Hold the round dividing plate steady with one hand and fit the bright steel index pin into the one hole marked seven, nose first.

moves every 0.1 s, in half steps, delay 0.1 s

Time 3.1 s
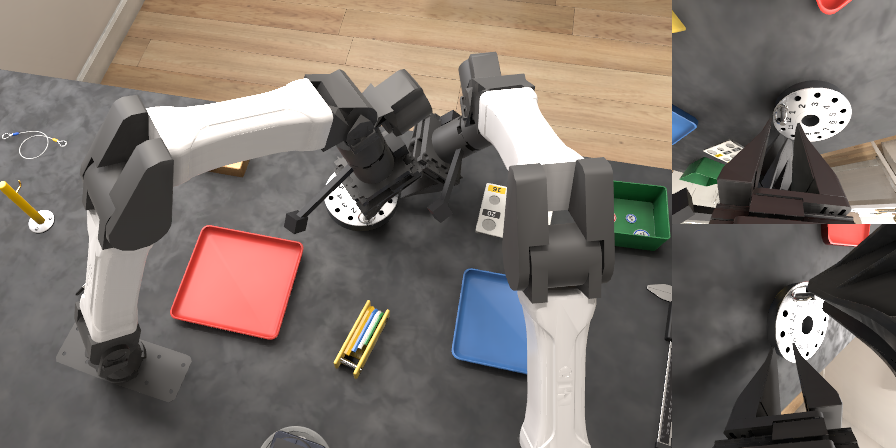C562 R507707371435575512425434509023 L499697359529595514452502588032

R501540490497500496500 L496530499
R506542489495498493500 L496528497
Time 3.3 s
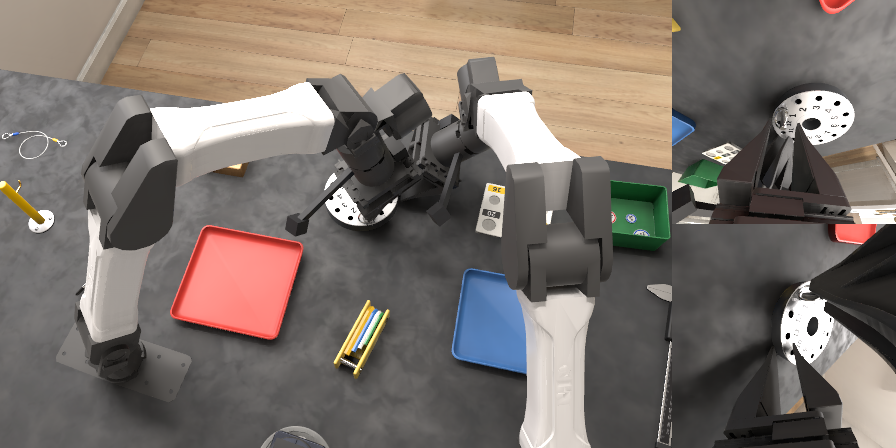C562 R507708371435575512425434509023 L499699359530594514452502588032

R510552487491500489500 L496524497
R514558486492500487491 L496522497
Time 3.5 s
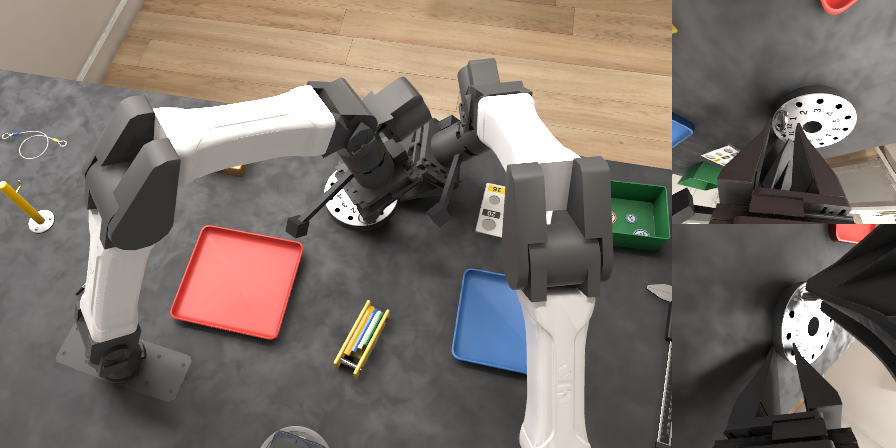C562 R507708371435575512426434509023 L499700359530594514452502588032

R518562482490500483500
R523570481487500476500 L496516497498502502468
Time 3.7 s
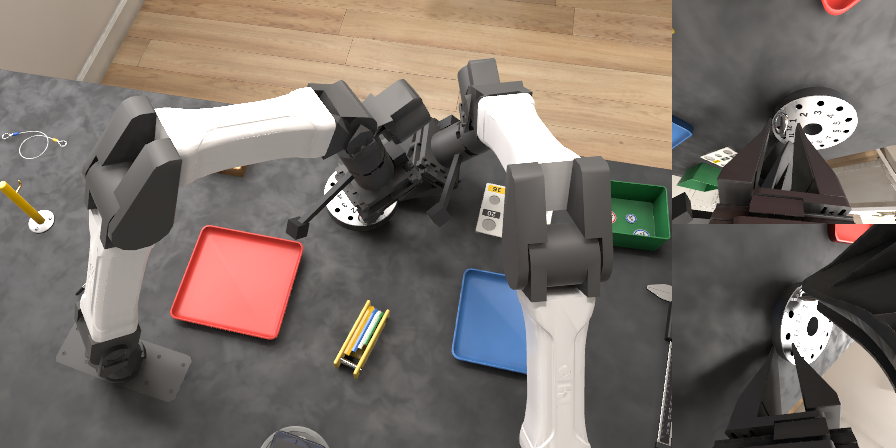C562 R507708371434574512426433509015 L499701359530594514452502588032

R527580477486500472500
R530588474484500470500
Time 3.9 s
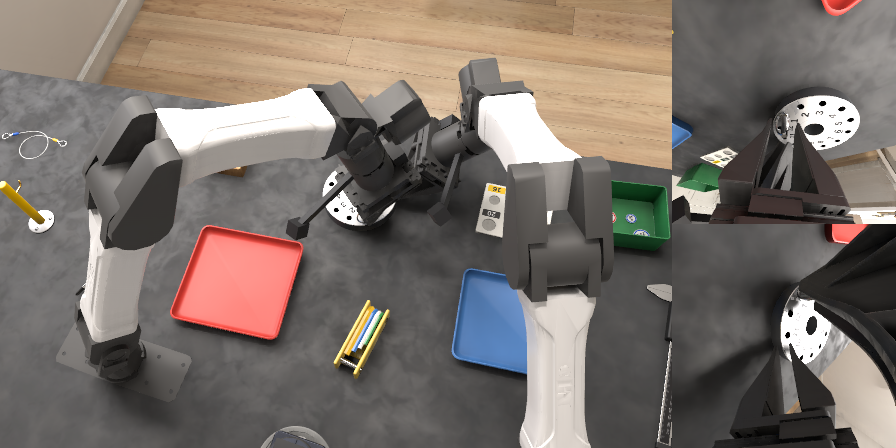C562 R507708371435575512426433509015 L499701359530594514452502588010

R532590474484500470500
hold
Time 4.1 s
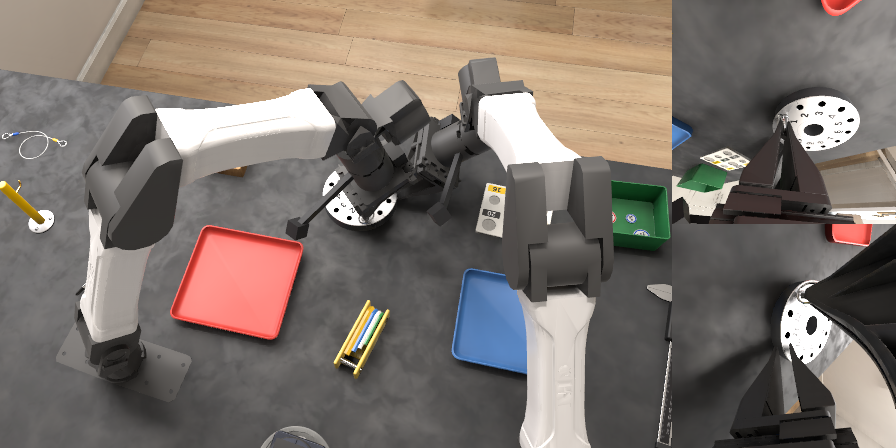C562 R507708371435575512426434509015 L499701359530594514452502588007

hold
L502488502500502498500
L505464505503502494500
L507448505503502492500
L509436505503502490500
